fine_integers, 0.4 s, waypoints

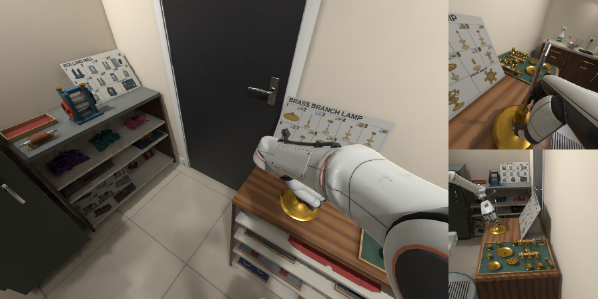R 536 180 870, 36 5 -93, 13 -99 0, 23, tips 21 36 176, 22 98 178, 9 62 105, -14 57 94, -31 55 85. Base. Camera 12 202 1459, 63 40 -67, 53 -85 0
53555,17958,86980,-30578,-2042,-5812,2269,2127,3592,17623,2152,9805,17822,850,6177,10515,-1398,5735,9380,-3067,5544,8493,0,0,0

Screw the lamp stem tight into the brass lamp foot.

53643,17729,87230,-27291,-11201,-5327,1806,2127,3992,17723,2154,9205,17823,828,6213,10567,-1403,5742,9314,-3038,5545,8501,-7,6,5
